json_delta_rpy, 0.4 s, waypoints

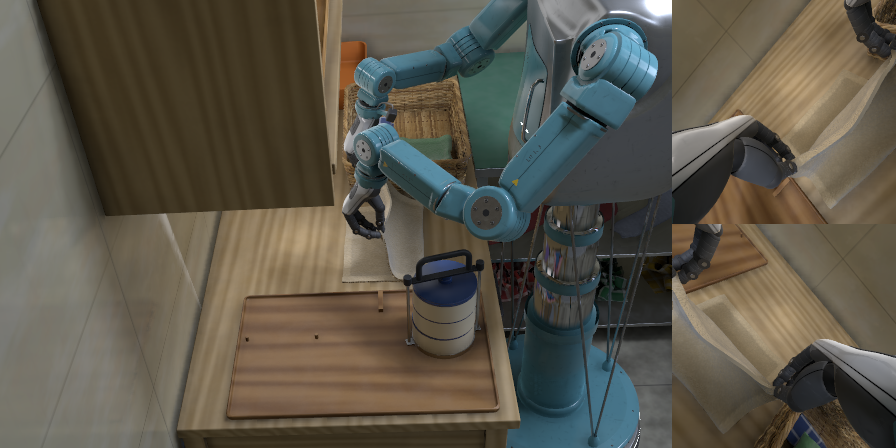R 426 -123 133, -44 -4 -90, 89 9 -44, 0, tips 15 47 122, 21 57 125, 3 55 124. L 426 98 132, -44 5 -89, -89 10 45, 0, tips 18 -44 122, 22 -57 126, 4 -51 123. Base. Camera 410 1417 1221, 6 -78 -63, -100 -2 -7

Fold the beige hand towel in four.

{"right": {"position": {"x": 28.2, "y": -1.0, "z": -33.9}, "rotation": {"roll": 0.2, "pitch": -2.1, "yaw": 0.3}, "thumb": {"thumb_x": 4.9, "thumb_y": 28.2, "thumb_z": -16.4}, "index": {"index_x": -1.3, "index_y": -24.7, "index_z": -12.2}, "middle": {"middle_x": 1.6, "middle_y": -9.4, "middle_z": -4.3}}, "left": {"position": {"x": 27.9, "y": 0.0, "z": -34.0}, "rotation": {"roll": -0.1, "pitch": -2.1, "yaw": 0.1}, "thumb": {"thumb_x": 1.9, "thumb_y": -30.4, "thumb_z": -17.4}, "index": {"index_x": -3.5, "index_y": 25.7, "index_z": -13.0}, "middle": {"middle_x": 0.6, "middle_y": 6.8, "middle_z": -3.8}}}
